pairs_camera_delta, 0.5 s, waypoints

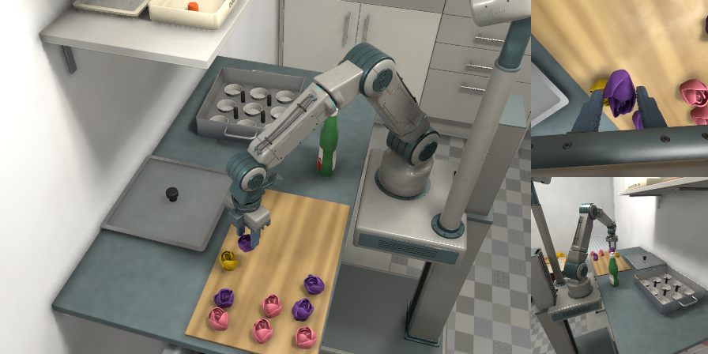R -43 146 1299, -1 71 70, 70 51 -50, 40. Base. Camera 2118, 0 -71 -70

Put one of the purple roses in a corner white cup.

position x=-19 y=-139 z=+137 rotation rx=+0.1 ry=+0.1 rz=-0.1 grip=-1 | base forward=+0 left=+0 turn_left=+0.0
